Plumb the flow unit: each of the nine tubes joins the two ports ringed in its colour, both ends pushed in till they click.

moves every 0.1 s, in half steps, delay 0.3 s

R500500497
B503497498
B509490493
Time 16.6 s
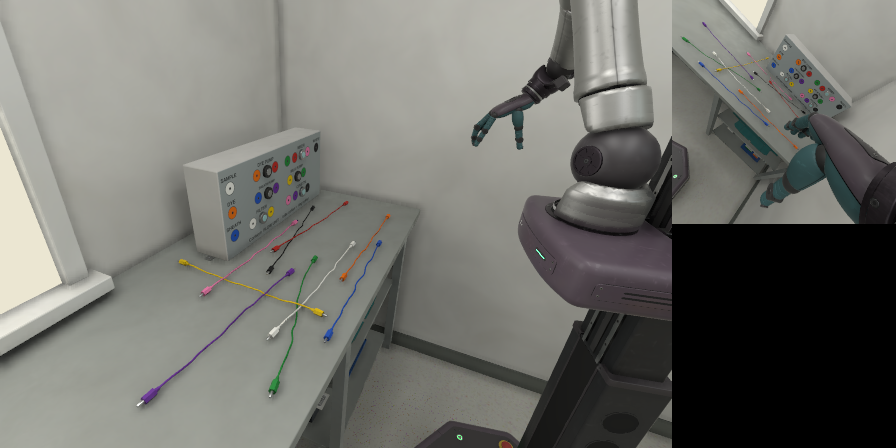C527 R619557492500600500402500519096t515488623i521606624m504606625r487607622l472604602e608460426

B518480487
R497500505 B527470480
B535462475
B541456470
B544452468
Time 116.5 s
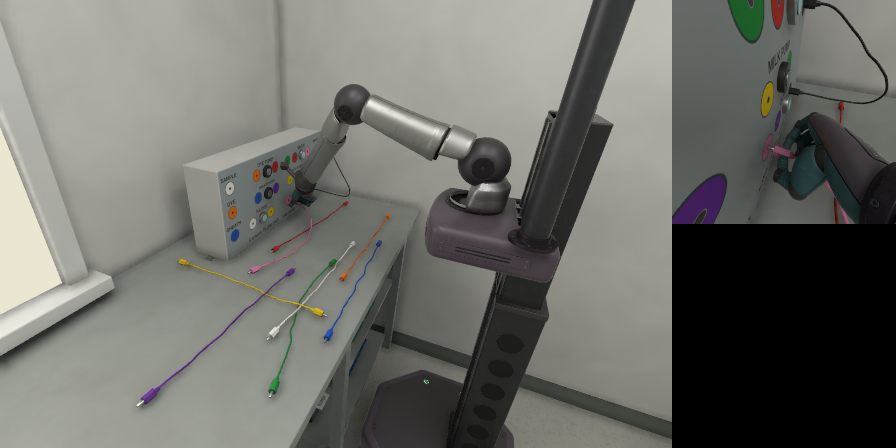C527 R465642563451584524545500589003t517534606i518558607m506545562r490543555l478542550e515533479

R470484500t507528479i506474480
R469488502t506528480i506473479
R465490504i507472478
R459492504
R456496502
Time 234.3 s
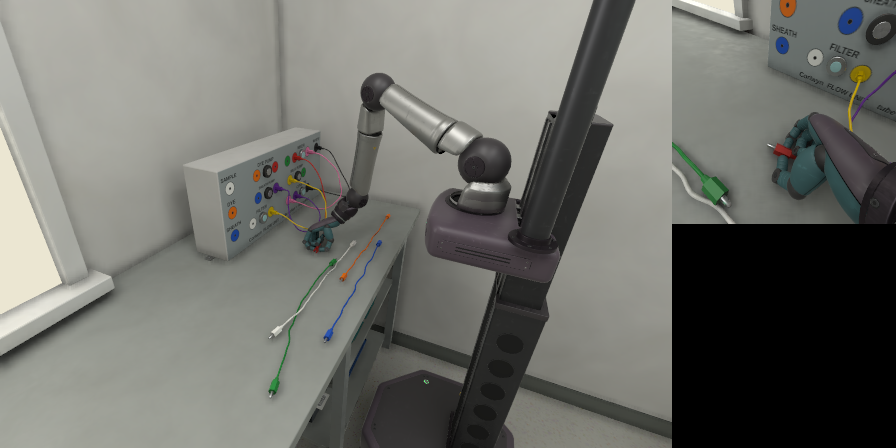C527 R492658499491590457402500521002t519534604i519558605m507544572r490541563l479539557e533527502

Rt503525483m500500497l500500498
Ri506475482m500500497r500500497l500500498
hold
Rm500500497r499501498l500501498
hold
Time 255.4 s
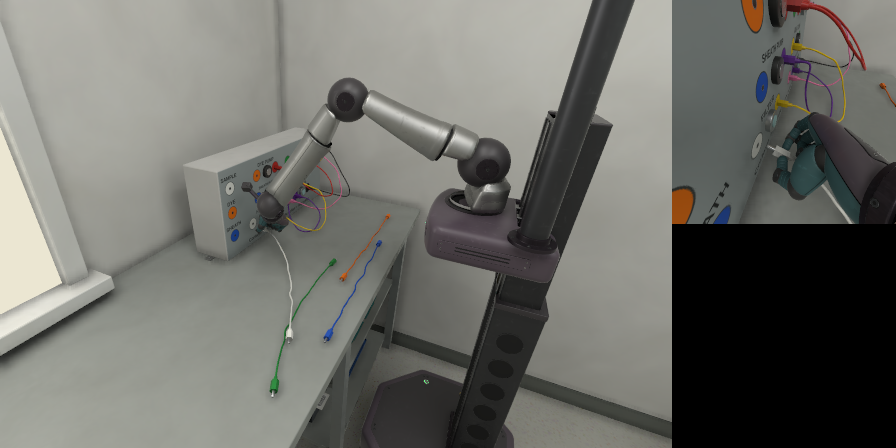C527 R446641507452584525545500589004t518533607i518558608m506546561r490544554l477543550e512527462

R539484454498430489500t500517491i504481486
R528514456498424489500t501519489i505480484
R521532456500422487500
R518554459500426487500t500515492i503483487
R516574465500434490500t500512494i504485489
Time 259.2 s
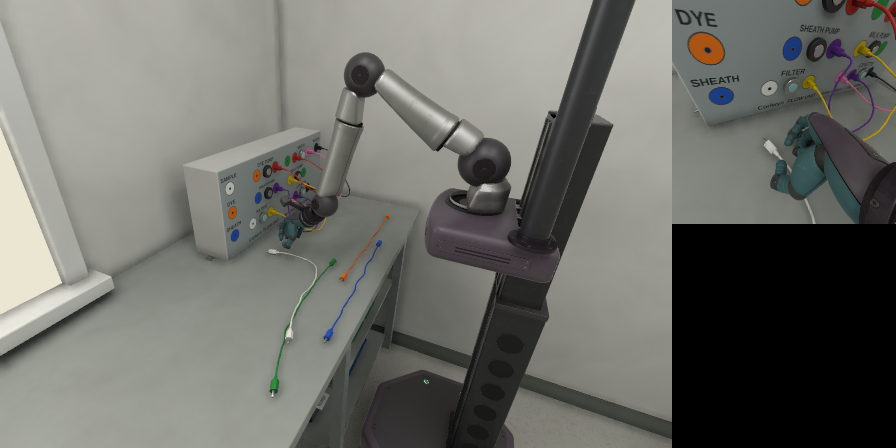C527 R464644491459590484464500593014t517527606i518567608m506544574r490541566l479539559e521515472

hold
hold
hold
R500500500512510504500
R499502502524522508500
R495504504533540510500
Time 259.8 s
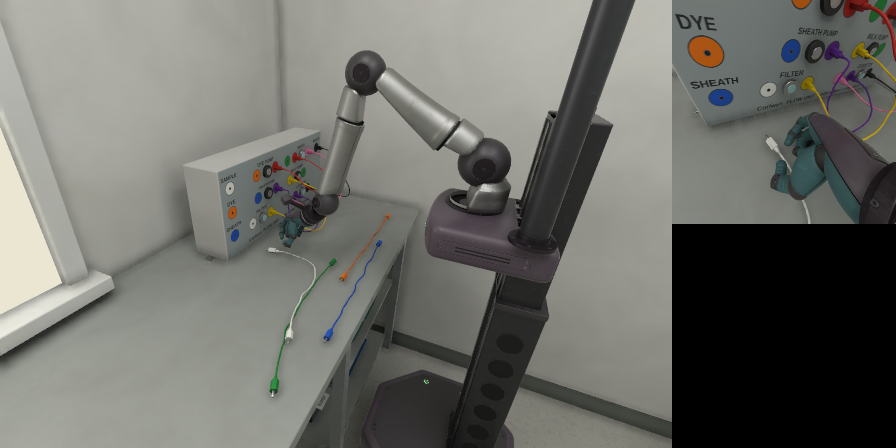C527 R465644491459590484464500593014t517527606i518567608m506544574r490541566l479539559e521514472

R494506508530556507500e456548412
R492508511510564503500e471536448
R494510511490566500500
R496508512473556500500
R497504510469542502500
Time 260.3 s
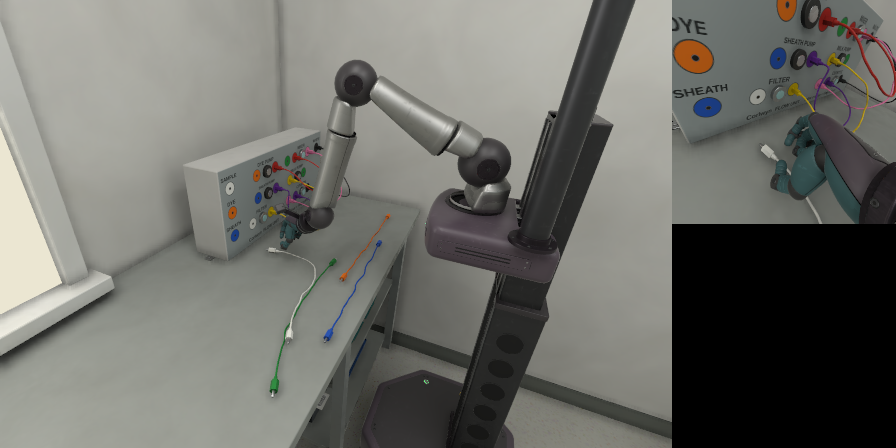C527 R463644492454588509486484598014t517527606i518567608m506544574r490541566l479539559e515519460

R498500506476524502500
hold
hold
hold
hold
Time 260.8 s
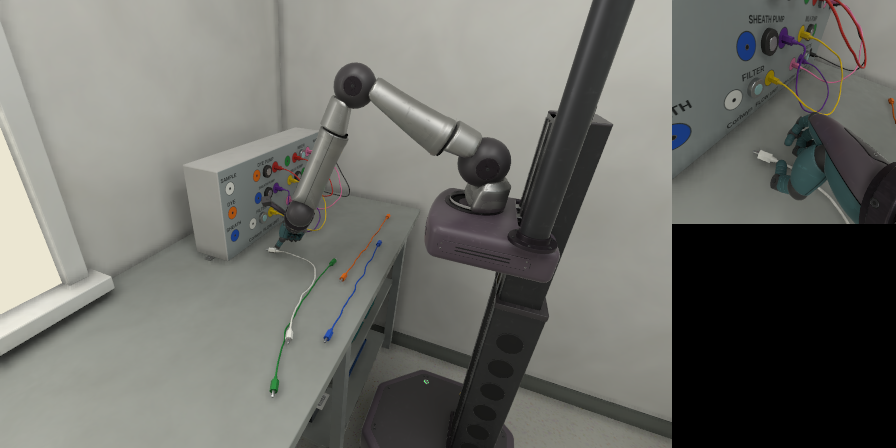C527 R462646494457590509519499598014t517527606i518567608m506544574r490541566l479539559e515520462

R495516504499500502500
R486532505
R480546507
R477550508500502500500
R480546507
R484540505
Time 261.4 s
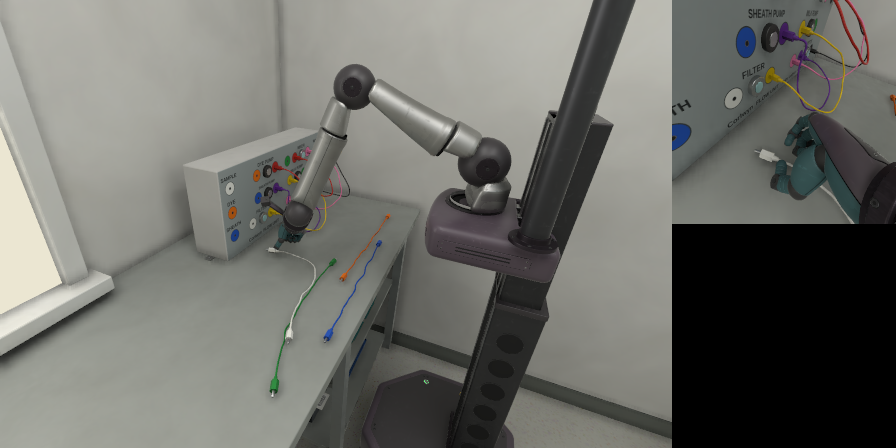C527 R461648494457590508520500598014t517527606i518567608m506544574r490541566l479539559e514522463

R489526504
hold
R500504500
hold
hold
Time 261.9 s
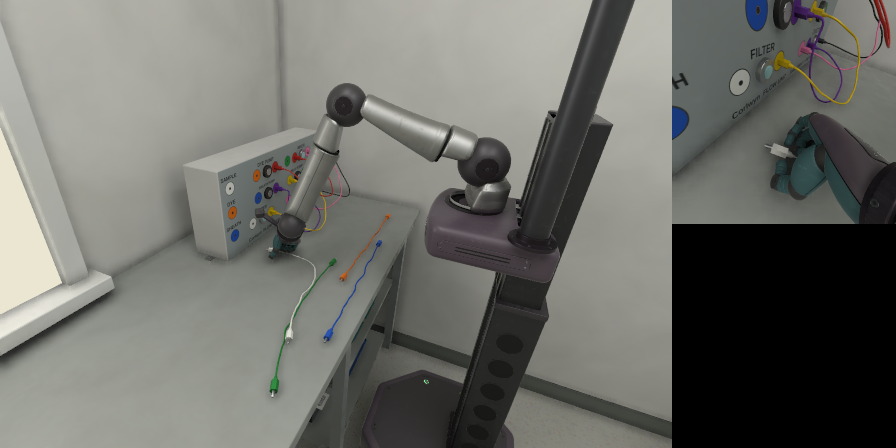C527 R456657496457590509521500598013t518527606i518567607m506544574r490541566l479539559e511532464

Rt500504501i500496501
hold
Ri500496501
Rt499503500i500495500
hold
Rt499498500i500495500
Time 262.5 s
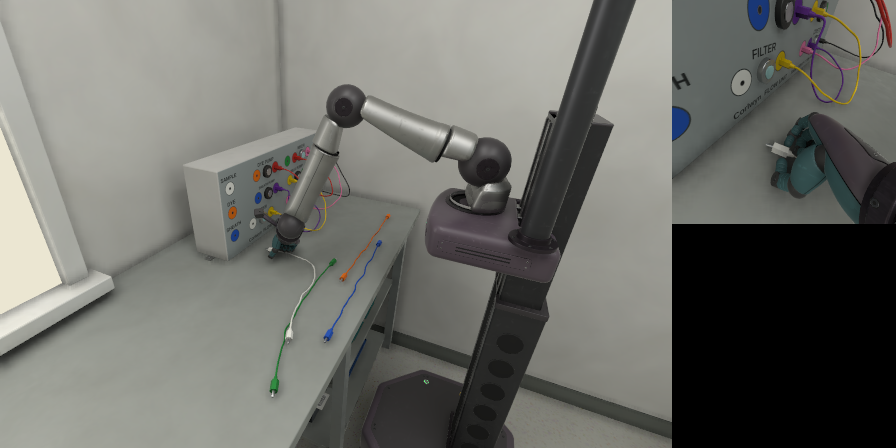C527 R456657496457590509521500598009t518530606i518564608m506544574r490541566l479539559e511532464

Rt500504498i501495498
Rt501516492i503485491m500500498r500500498l500501498
Rt503527484i505477483m500500497r500500497l501500497
Rt503528482i505475482m500500497l501501497
Rm500500497r500500497l501501497
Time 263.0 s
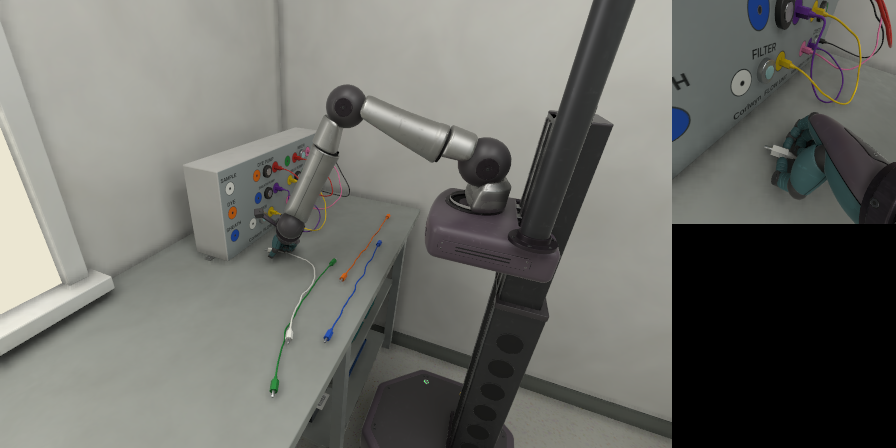C527 R456657496457590509521500598005t518532606i518559607m506544574r490541566l479539559e511532464

Rm500500497r500500497
Rm500500497l500500498
Rm500500497r500500497l500500498
hold
Ri506475481m500500497r500501497l500501498
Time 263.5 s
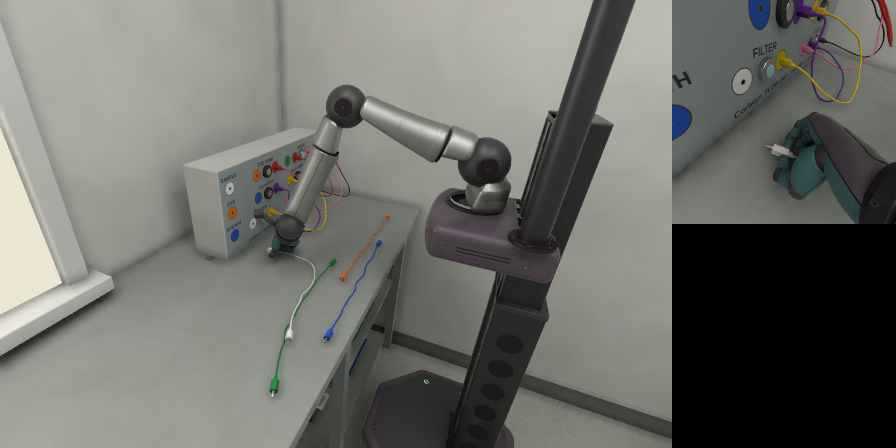C527 R456658495457590509521500598002t518535605i519558607m506544569r490541561l479540555e511532464

hold
Rm500500497l500501498
Rm500501498r499501498
hold
hold
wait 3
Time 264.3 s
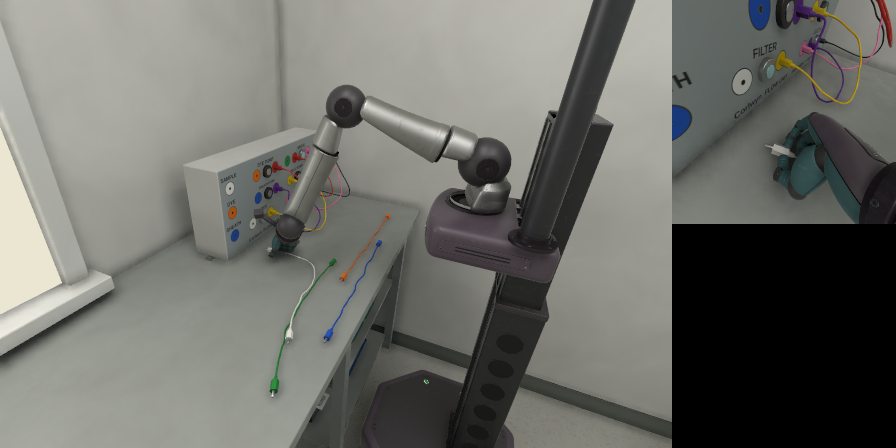C527 R456658496457590509521500598002t518535605i518558607m506545563r490542556l478541551e511532464

R498480489501500506500
R493454472500500513500
R484414448504500521500t504524483i506476482r500501500
R480386427505500526500t503521486i505479485m500501498r500501499l500501499
R477372408505500526500t502517490i504482489r500501498
R481370396503502522500t501513492i503486492m500501498r500501498l500501499
R485374386502504517500t501515491i503485491r500501499
R490378377503504512500t502518489i504482489m500499501r500501500
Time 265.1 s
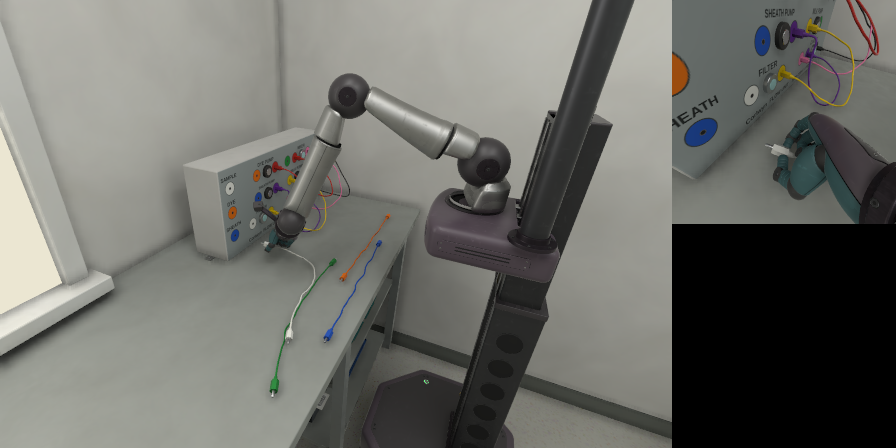C527 R453646489449585511521500598002t518535605i518558607m506545562r490543556l478542551e513524459

R492382374503504510500t502521487i504480487r500500501l500499501
R493382372503504510500t503523484i505478484
R493382372503504510500t504526482i506476482m500500501
R493382372502504511500t504527481i506475481
R493382372503504510500l501500500
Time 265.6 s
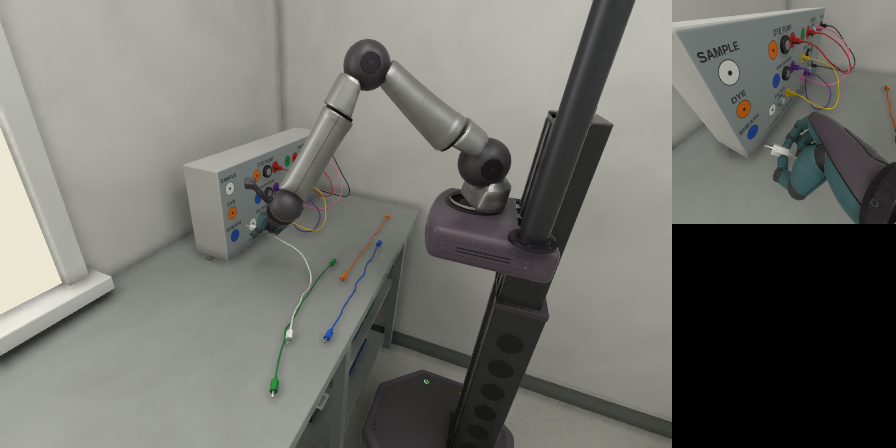C527 R449620465439578514522500597002t518535606i519558607m506545562r490544555l478542550e521507447

R495382374503504510500t504526481
R493382372503504510500
R493384372502504511500
R492382374502504511500
R495382374503504510500
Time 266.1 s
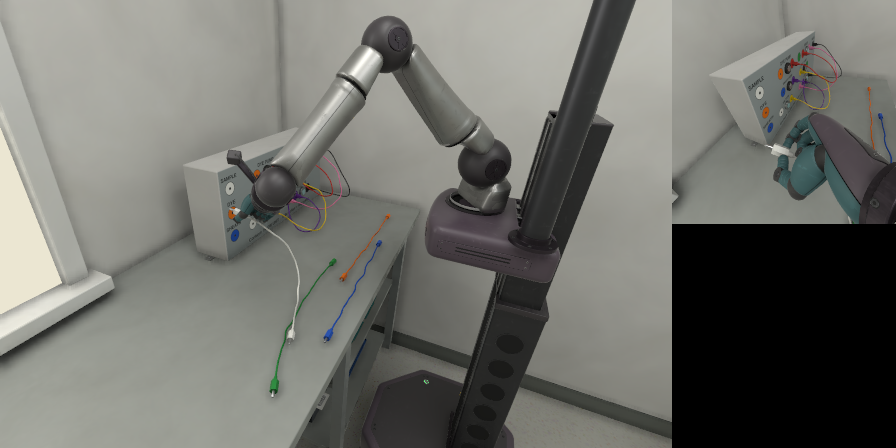C527 R447595438434573517525500597002t518535605i518558607m506545562r490543555l478542550e529499437

R495382374503504510500t504525483i506476482
R495382374503504510500
R495384374503504510500t503526481i506475480
R494382375503504510500
R495382374503504510500
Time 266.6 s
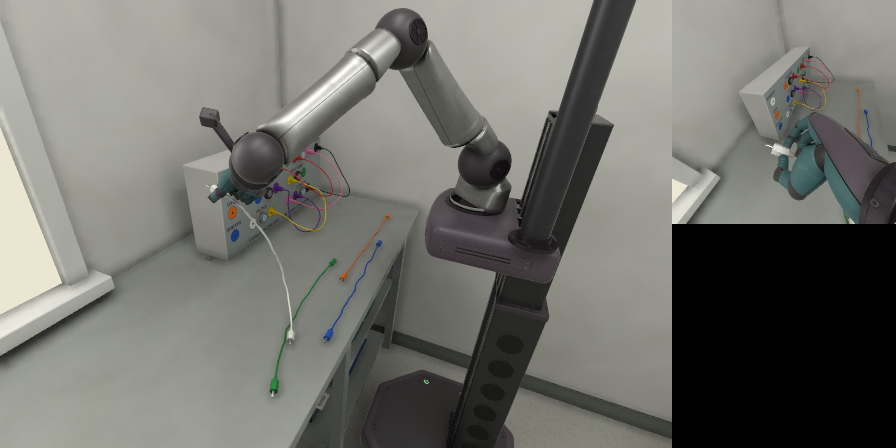C527 R444570411430568521528500596002t518535605i518558607m506545562r490543555l478542550e533497426

R494386378504504511500
R496406399503504510500
R498430423502504507500
R499450444501504506500
R503482480500504503500
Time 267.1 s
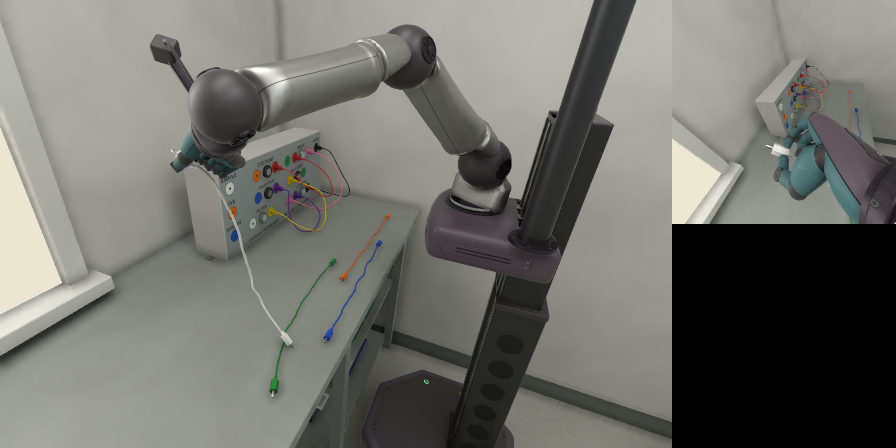C527 R442545384426563524531500595002t518535605i519559607m506545562r490543555l478542550e533506409

R506516515500504500500
R510542547500504497500
R510554563498502496500e497442558
R511570576498502493500
R514590595494504491500
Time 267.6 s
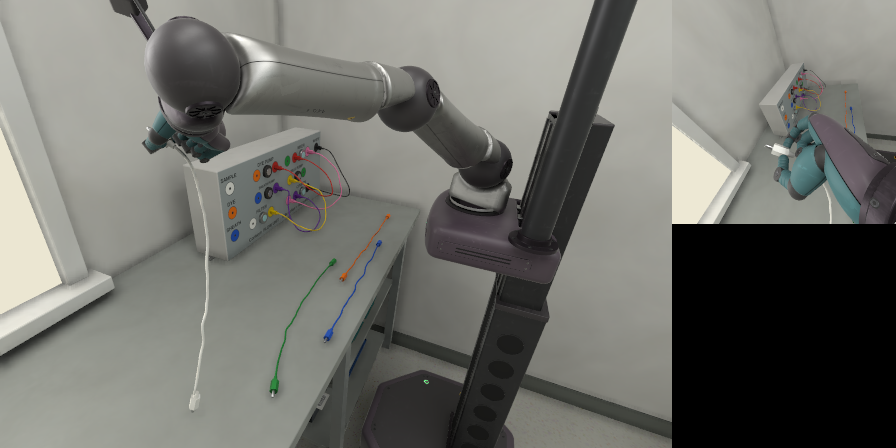C527 R442537373426561527535500594002t518535605i519559607m506545562r490543555l478542550e533518396

R516606615496504489500
R517612628494504488500
R519608634495504486500
R518602639494504488500
R519598642496504489500
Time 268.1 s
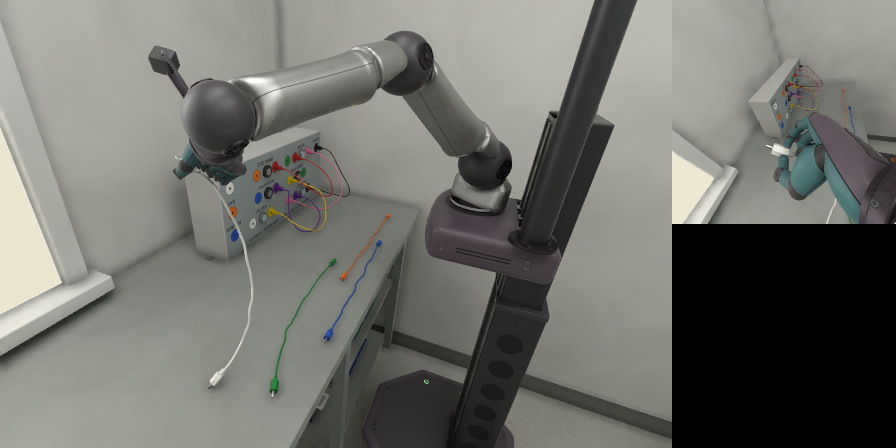C527 R443553390429565528537500593002t518535605i519559607m506545562r490543555l478542550e531505412

R518592646496504489500e497482568
R518588649496504489500e498486563
R518586649496504489500
R518586649496504489500
R518586649497504490500
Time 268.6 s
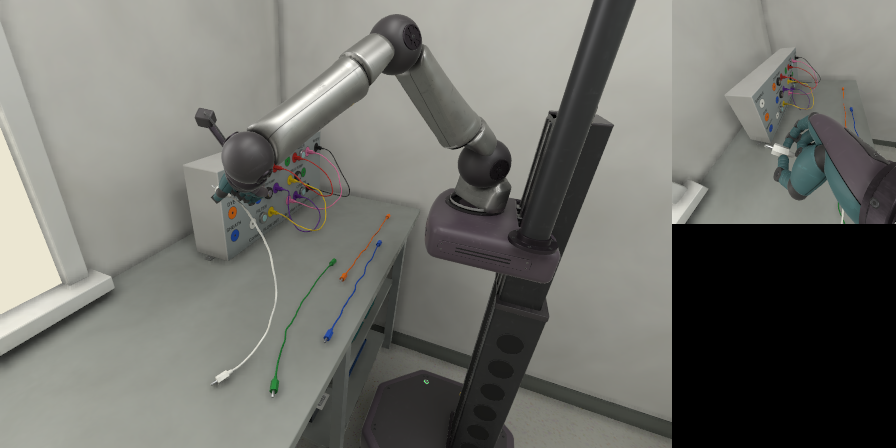C527 R447576419435571527539501592002t518535605i519559607m506545562r490543555l478542550e530499429

R518586649496504492500
R518586649496502492500
R520586650494502491500
R520586650496502489500
R518586649494504491500
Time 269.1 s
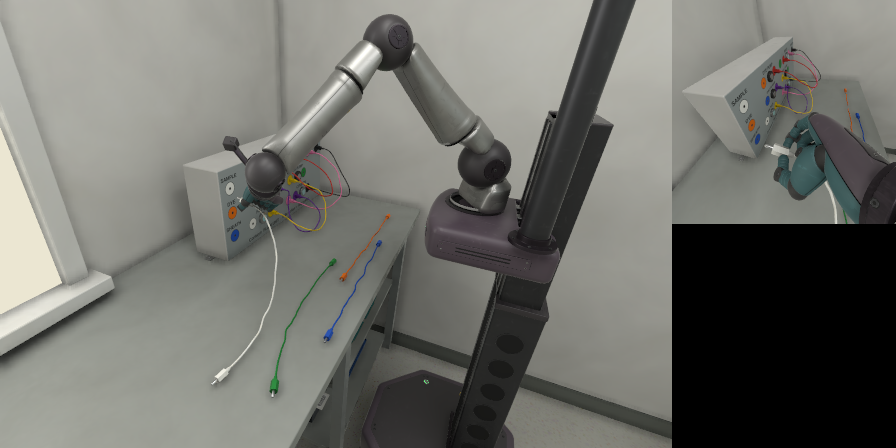C527 R450595450441576527541500591002t518535605i519559607m506545562r490543555l478542550e528498442

R518586649496504492500
R510590643496504492500
R503594632496502492500
R486602612
R471606588498502496500
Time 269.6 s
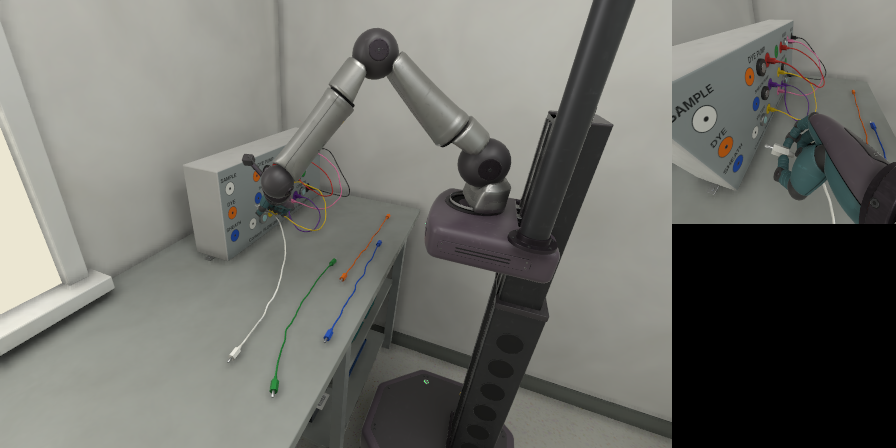C527 R453613481447581525544501590002t518535605i519559607m506545562r490543555l478542550e524504456

R462600561
R462584541
R472556524
R484528511
hold
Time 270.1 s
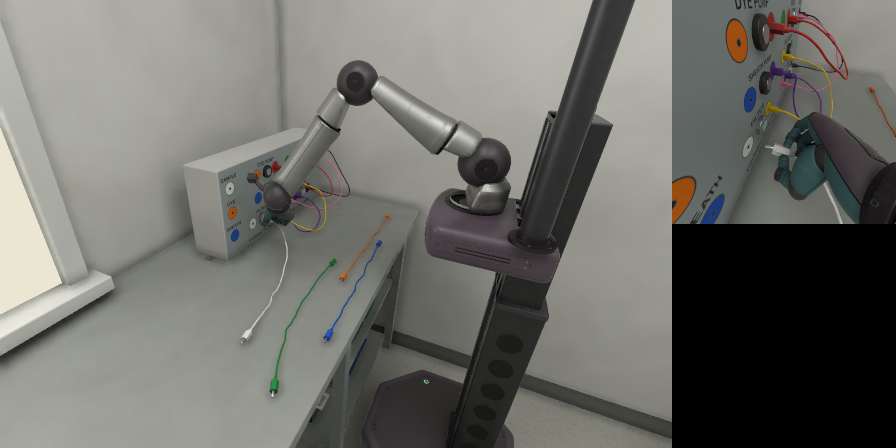C527 R450635504451584524545501589001t517536605i519559607m506545563r490543555l478542550e516521467

Rt505522486i505478484m500500499
R503498500t504518489i504481487m500501498r500501498l500501499
Rt504514492i503484491
R502498501t503511494i503487493m500500499r500501499
R495498506m500499501
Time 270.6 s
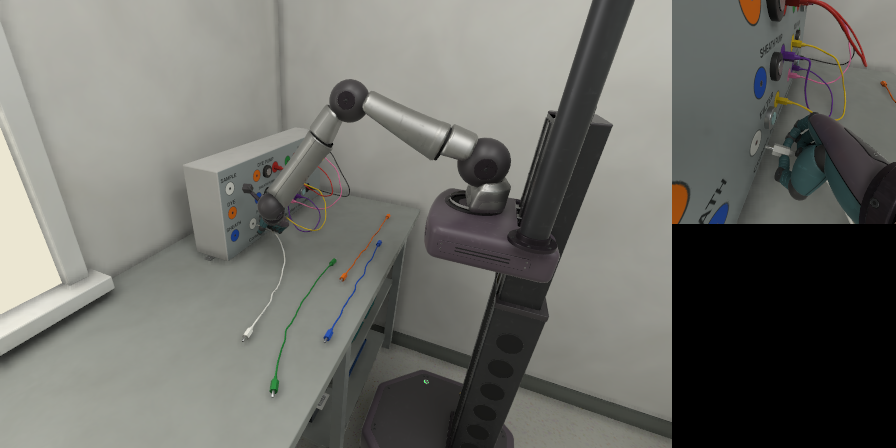C527 R446642507451584524545500589001t517536605i519558607m506545562r490543555l478542550e513529468

R490498510r500500501l500499501
R486498512
R486498509
R487498508
R491498506
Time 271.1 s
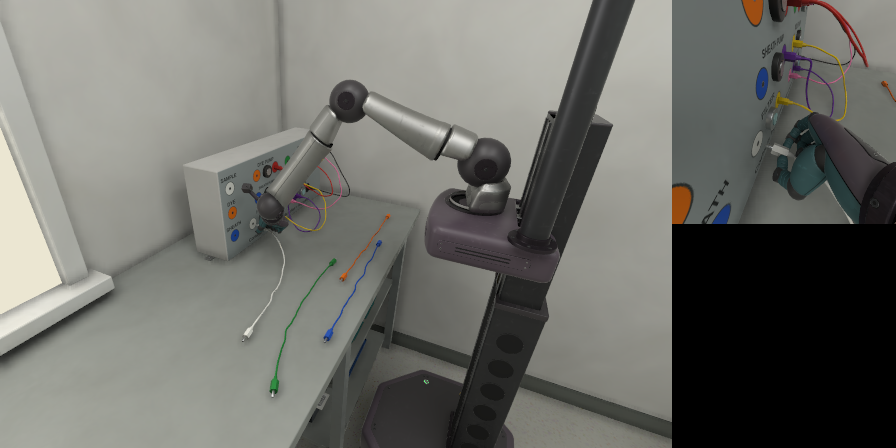C527 R445642508451584524545500589003t518534606i518558607m506545561r490544555l478543550e513530469

R494498505
R495496504
R493494502t502516491i503485491m500500501r500499500
R492492501t503518489i504483489
R492488501t503521487i504481487
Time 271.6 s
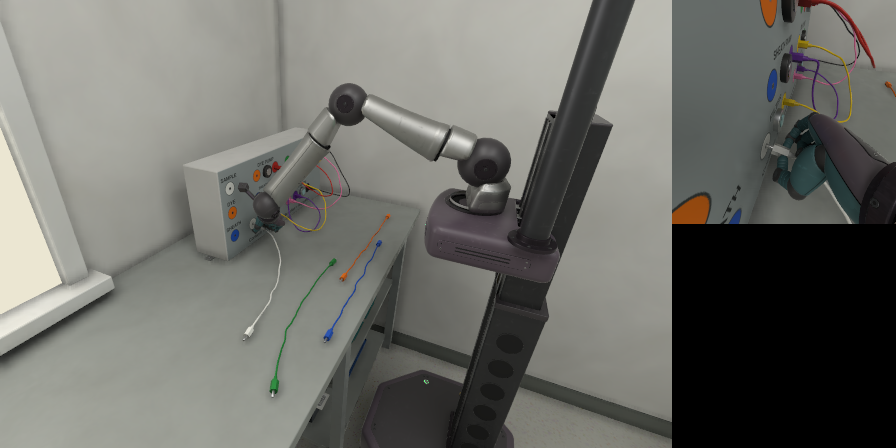C527 R442642509451584524545500589003t518534606i519558607m506545562r490544555l477542550e512532469

R490484500t504523485i505478485l501500500
R487480500t505525483i506476482
R484480501t505526482i506475481
R480480503t505526481i506475480
R475480504
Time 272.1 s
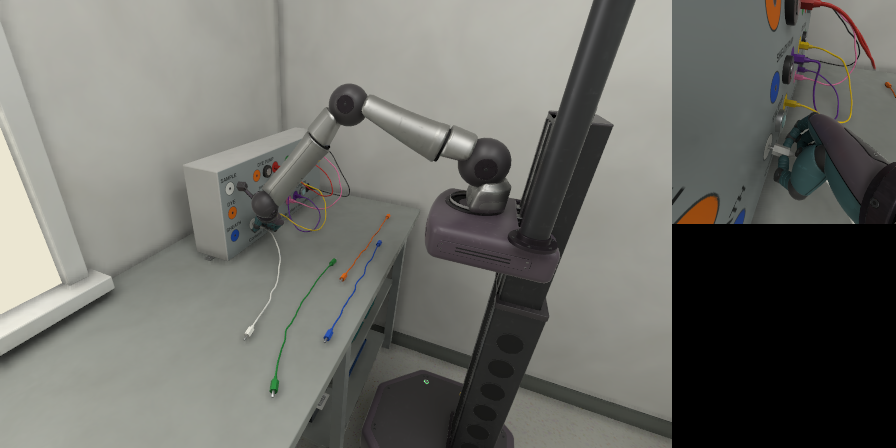C527 R441642509451584524545500589002t517535605i518558607m506545563r490543555l478542550e512532469

R471484506t505528480i506473480
R466488509
R461492508
R460494507i507471477
R464490501
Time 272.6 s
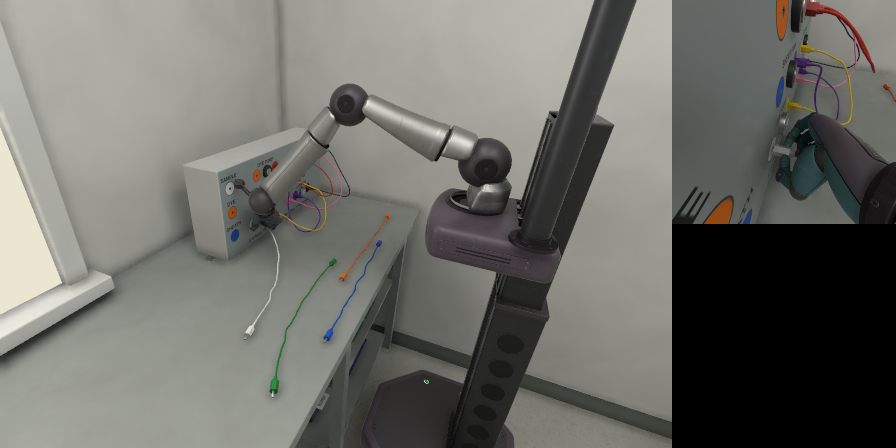C527 R440640509452584524546500589002t514536605i518560608m506545563r490543555l478542550e512532470

R468490499t510524483
R470486497
R474486498
R486494502
R497500508e501494496
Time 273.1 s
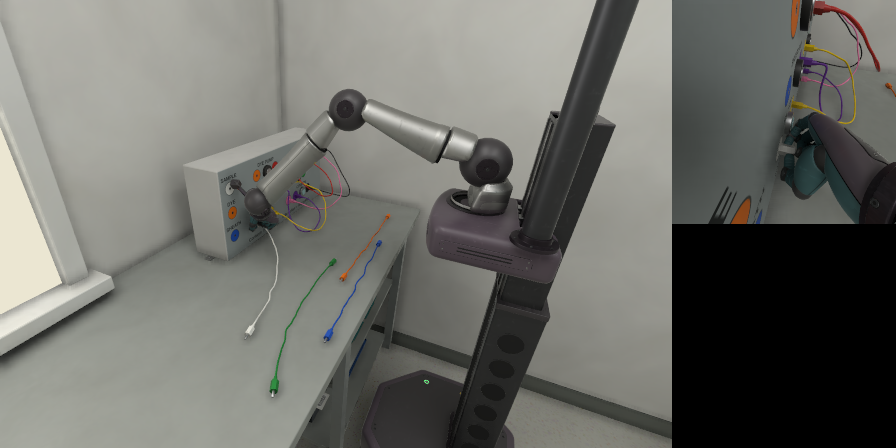C527 R437641510452584525547500589000t510540602i518563608m506545563r490543555l478542550e511535470

R500502507
hold
hold
hold
R499498502t509522485i507469478r499500500l500500501
